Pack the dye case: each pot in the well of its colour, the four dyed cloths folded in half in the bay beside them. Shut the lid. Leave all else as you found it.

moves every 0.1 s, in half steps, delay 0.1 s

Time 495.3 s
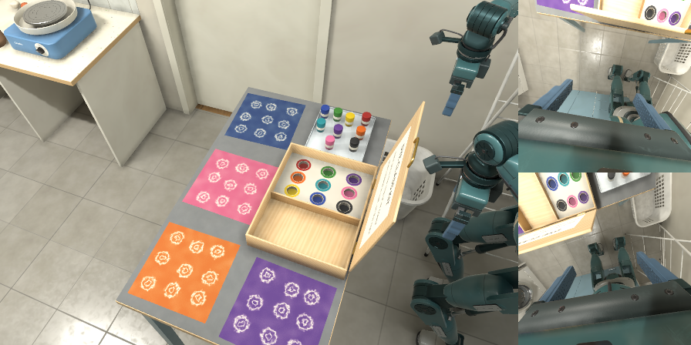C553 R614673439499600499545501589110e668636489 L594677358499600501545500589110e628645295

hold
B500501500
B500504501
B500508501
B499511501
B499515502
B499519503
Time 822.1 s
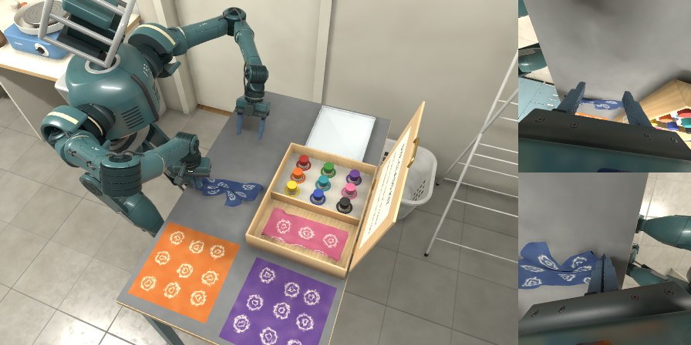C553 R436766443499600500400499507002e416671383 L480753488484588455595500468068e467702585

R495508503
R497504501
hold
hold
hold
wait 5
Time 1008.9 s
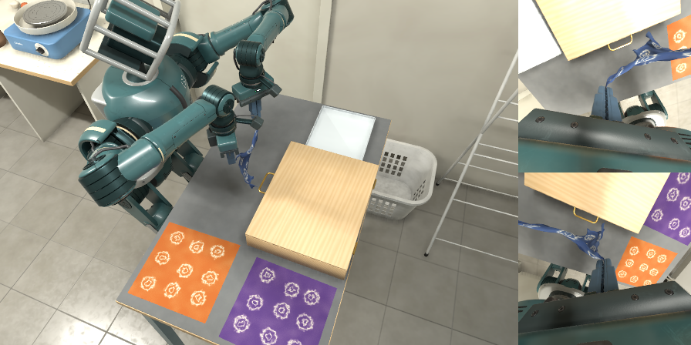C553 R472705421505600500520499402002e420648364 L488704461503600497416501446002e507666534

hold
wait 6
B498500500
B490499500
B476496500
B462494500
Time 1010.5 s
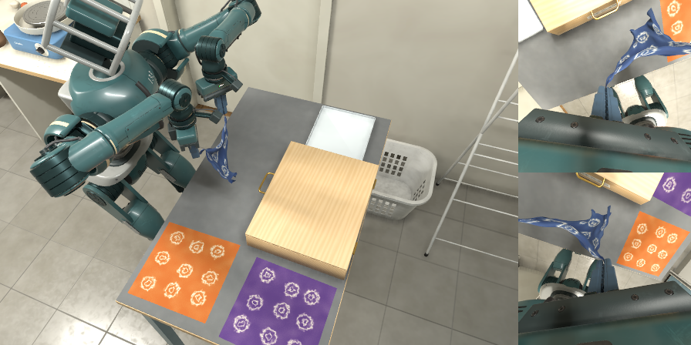C553 R445705428505600500520499402002e396648370 L461704468504600497416501446002e482666540

hold
hold
hold
hold
hold
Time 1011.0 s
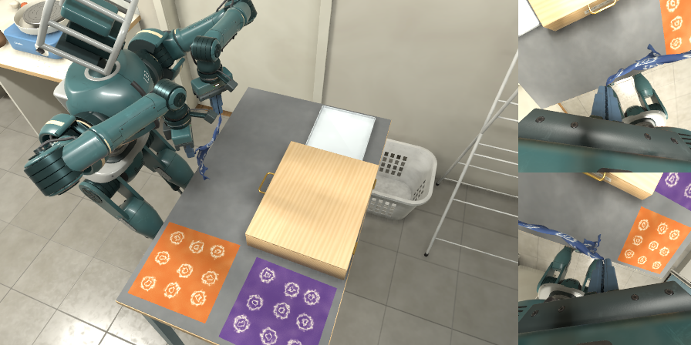C553 R443705428505600501520500402002e391648371 L459704468503600497416501446002e478666541

hold
hold
hold
hold
hold
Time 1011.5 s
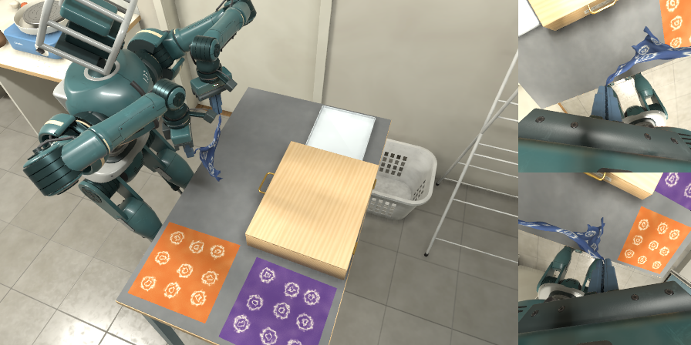C553 R443705428505600500520499402002e391648371 L459704468503600497416501446002e478666541

hold
hold
hold
hold
hold
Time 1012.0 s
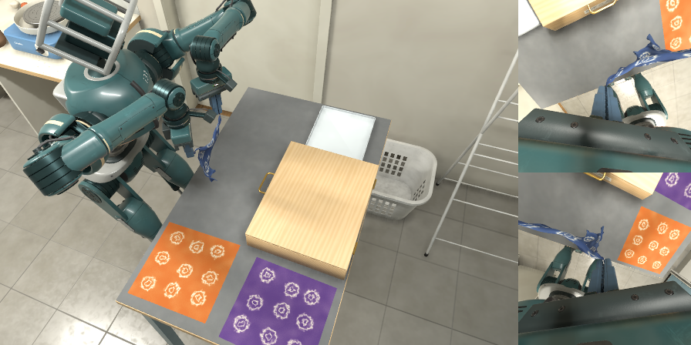C553 R443705428505600500520499402002e391648371 L459704468503600497416501446002e478666541

hold
hold
hold
hold
hold
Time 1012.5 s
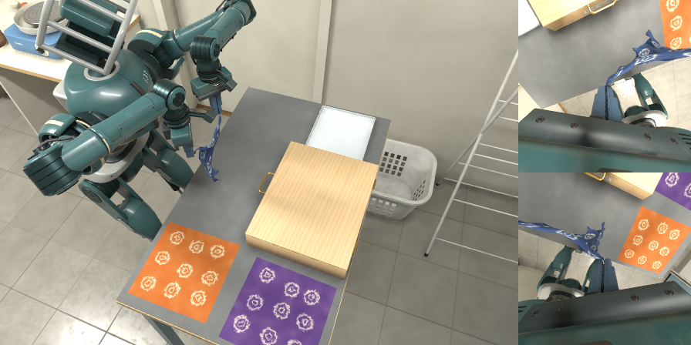C553 R443705428505600500520499402002e391648371 L459704468503600497416501446002e478666541

hold
hold
hold
hold
hold
hold
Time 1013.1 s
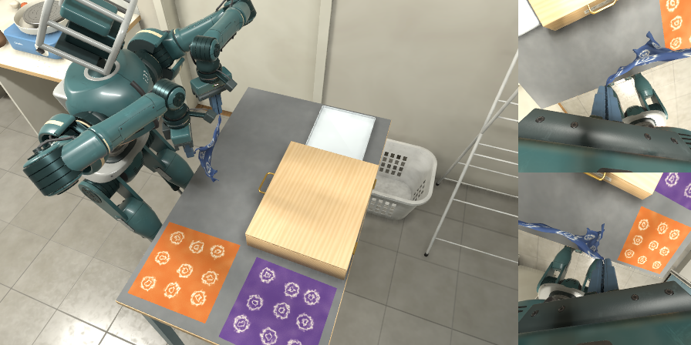C553 R443705428505600500520499402002e391648371 L459704468503600497416501446002e478666541

hold
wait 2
R503502499 L503502499
R504506499 L504506499
R509514499 L511514499
R516520497 L515520498
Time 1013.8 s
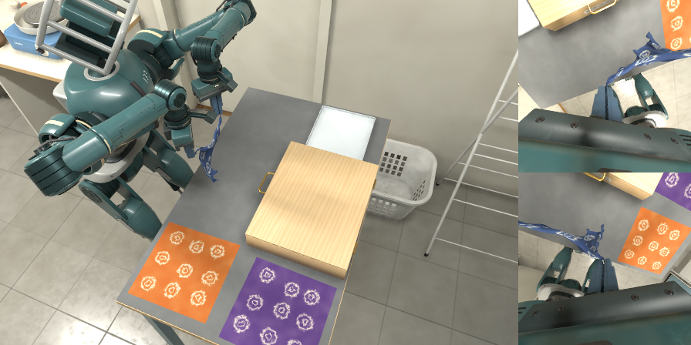C553 R444706428505600500520499402002e392649371 L459705468503600497416501446002e478666541

R520526496 L520526496
R525532493 L526532496
R531538493499500502500 L531540495502500501500
R536542492 L533544494
R531546493e525514506 L533548494
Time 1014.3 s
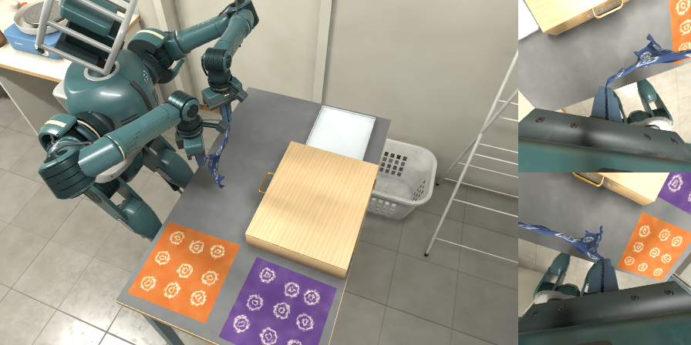C553 R451715427504600500520499402002e397652371 L466714467503600498416501446002e480671542

R527548494e524514505 L531548495
R523550494500500500500e524518503 L524552497
R518554497 L518554497502500501500
R509556499 L511558499
R499556502500500500500 L502558501
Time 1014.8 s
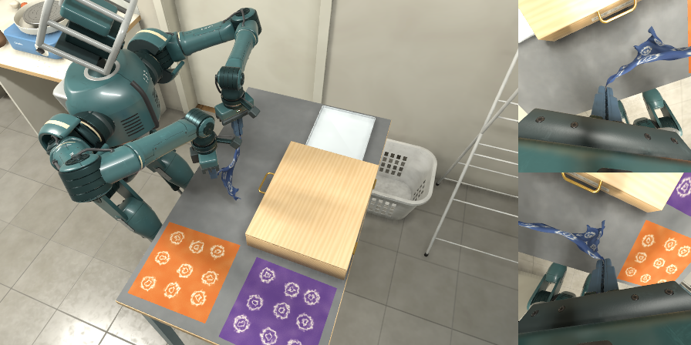C553 R457729425503600500519500402002e404657372 L473728466502600499416501446002e482678541

R488556505 L490558505e503520503
R481554509499498502500 L481554509
R474550511 L474550511
R471546514e508508502 L471546514502500501500
R466542517e505502504 L464544516
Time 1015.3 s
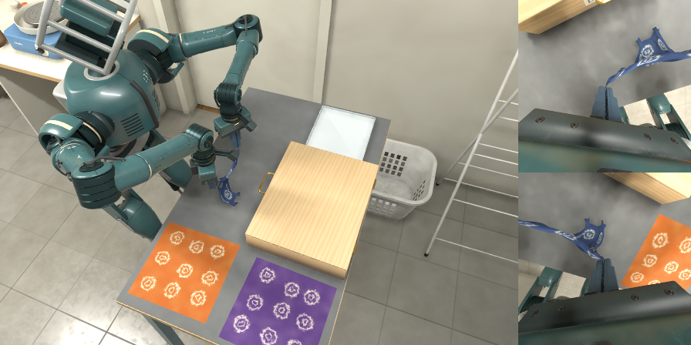C553 R453743427503600500520499402002e408663372 L469743468502600499416501446002e483685542

R461540517 L461542517
R461538517501500503500 L461540517
R461540517 L461538517502500501500
R464540516 L461538517
R466538515 L464540516501500503500
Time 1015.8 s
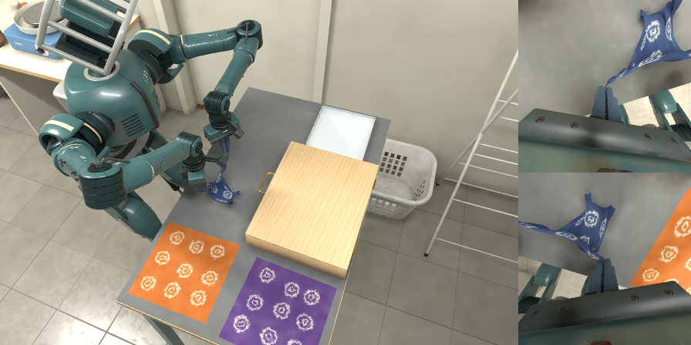C553 R442755432501600500520500402002e410665372 L459754472502600500416502446002e483690543

R471536514 L471538514
R476536511 L476536511
R481534509499500502500e518512510 L479534508
R485530508e517510512 L483532507
R490528505 L487528507
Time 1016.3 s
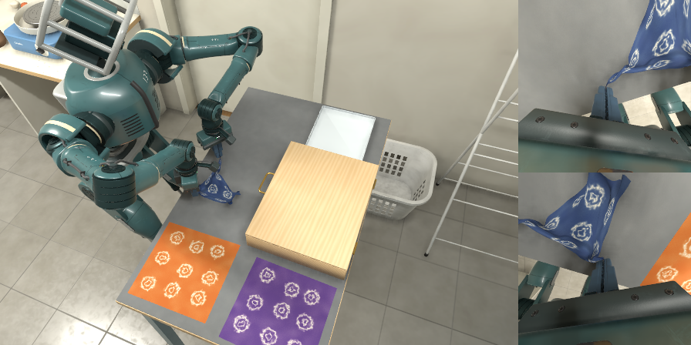C553 R436764435501600500520500402002e414669374 L452764475501600500416501446002e483696542

R492524504 L492522504
R493518502 L495518503
R495514503 L495516503502500501500
R497510501 L497510501e500496492
R500506500 L500506500e500496494
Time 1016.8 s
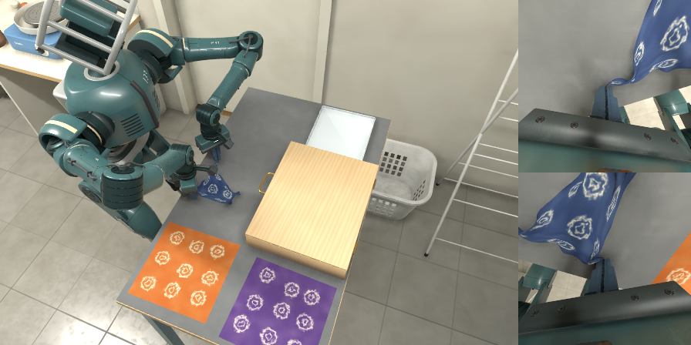C553 R434770436501600500520500402002e417672376 L450770476501600501416501446002e483700541

R500502500
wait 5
R502500501
hold
hold
hold
R501500498500500500512
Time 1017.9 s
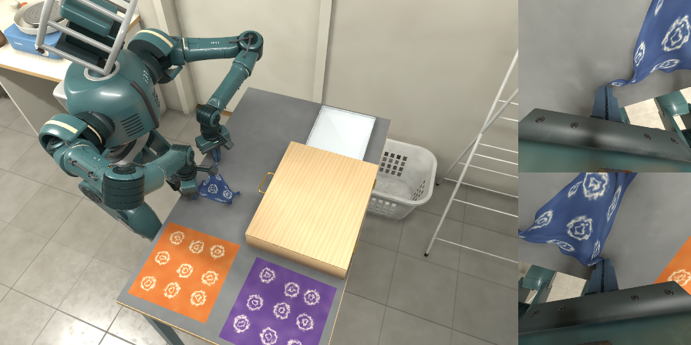C553 R434770436501600500520500402002e418673376 L450770476501600501416501446002e484699541

hold
hold
hold
hold
R496500501
R490494499
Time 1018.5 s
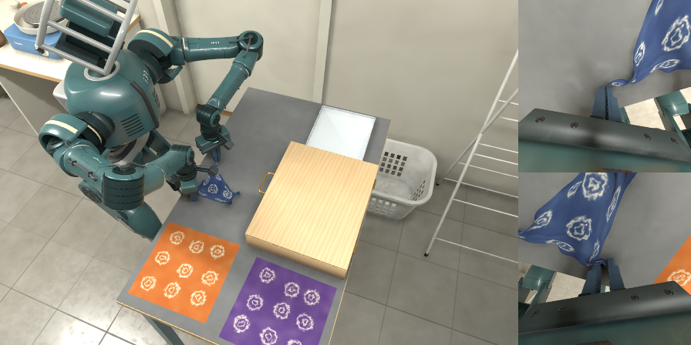C553 R434770435501600500520500402014e418673376 L450770476501600501416501446002e484699541

R486486498
R487482496
R492484498500502500500
R498482499500506500500
R501474498500510500500
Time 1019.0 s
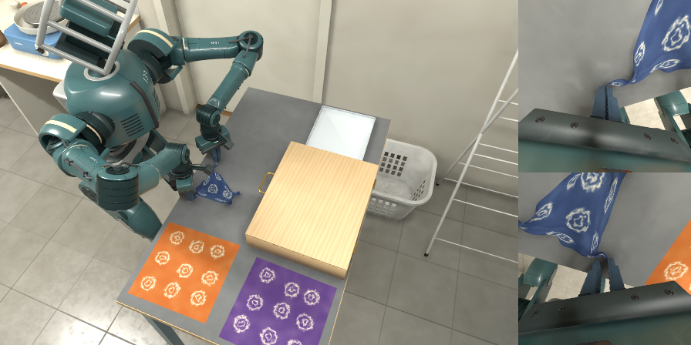C553 R431767435501600500519500402014e415670374 L450770476501600501416501446002e484699541

R504466495500512500512
R511460491500514500500
R524464489499516502500e484480497
R538476487499518502500e492486500
R547488485500518500500e498496499
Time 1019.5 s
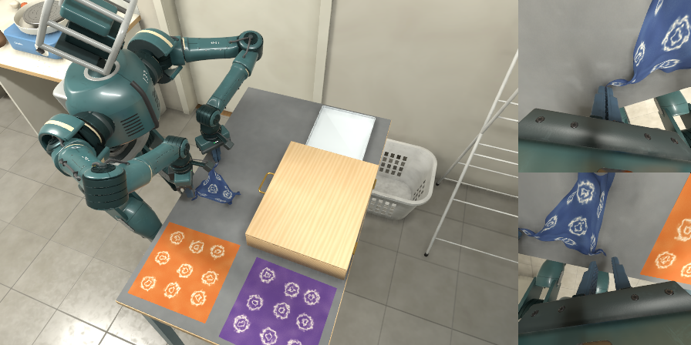C553 R434758433500600500507500400026e411665373 L450770476501600501416501446002e484699541

R548496486500518500500e504504501
R548500486500516500500e508506502
R548500486500516500500
R548500486500518500500
R548500486500516500500
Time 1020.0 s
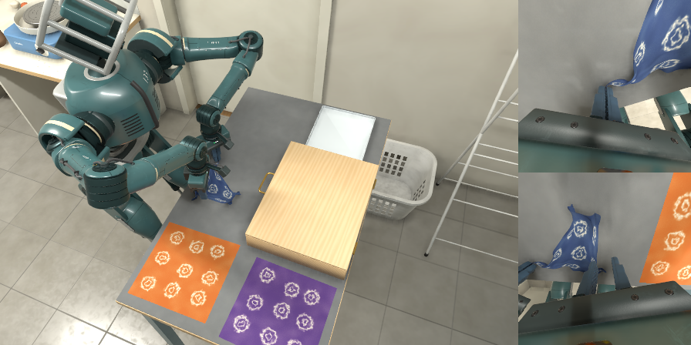C553 R447756429500600500491500400026e412666373 L450770476501600501416501446002e484699541

R546500487500516500500
R543500488499516497500
R536500490499512497500
R532500491500510500500
R526502491500510500500
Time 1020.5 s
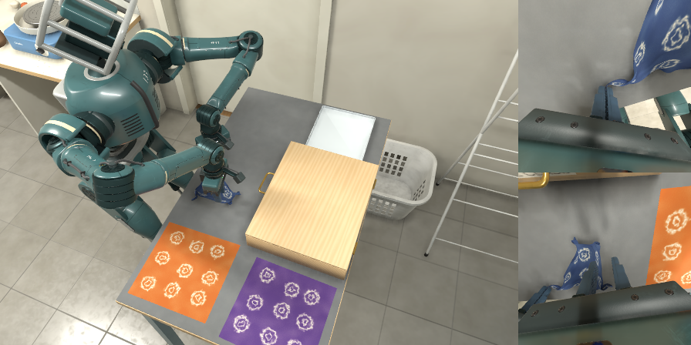C553 R459756426501600500477500403026e415669375 L450770476501600501416501446002e484699541

R521502494500508500500
R516500497
R511498497500502500500
hold
hold
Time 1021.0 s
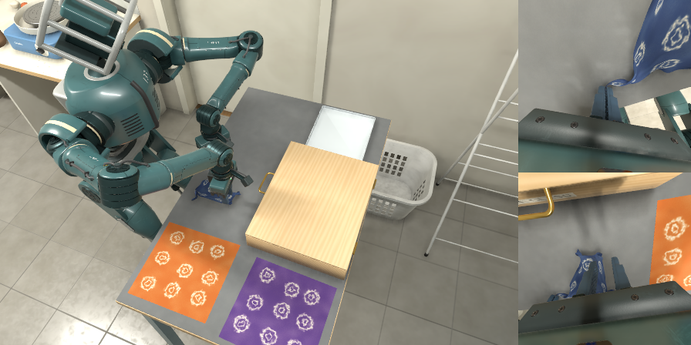C553 R464756425500600500471500404026e417670376 L450770476501600501416501446002e484699541

hold
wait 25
R502504501500502500500
R501508503
R503514505500502500500e508500509
R504518508500502500500
